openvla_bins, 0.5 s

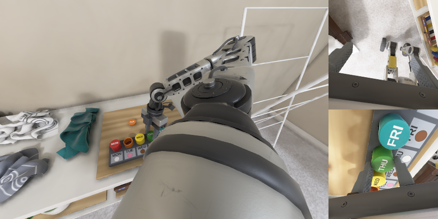R -61 112 508, -19 84 52, 73 47 -50, 40. L -403 272 -18, 0 73 68, 40 -62 67, 110. Base. Head -66 43. Camera 491, 0 -73 -68

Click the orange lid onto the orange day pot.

128 127 127 128 128 128 123 128 128 128 128 128 128 255 128 128 128 128 128
